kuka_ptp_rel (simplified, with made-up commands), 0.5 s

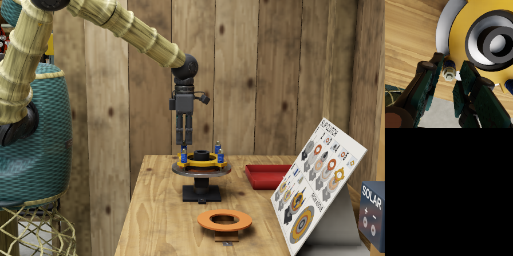R joints 149 26 35 114 -44 -60 38, 643 -127 174, 0 0 -100, 18 -98 0, 25. Torso joints 499. Base. Camera 881 -1688 512, -13 97 -19, 99 14 1

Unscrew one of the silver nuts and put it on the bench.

PTP_REL {A1 6.50, A2 -12.02, A3 -12.09, A4 -0.21, A5 16.68, A6 8.01, A7 47.73}
SET_torso({t1 -1.2})
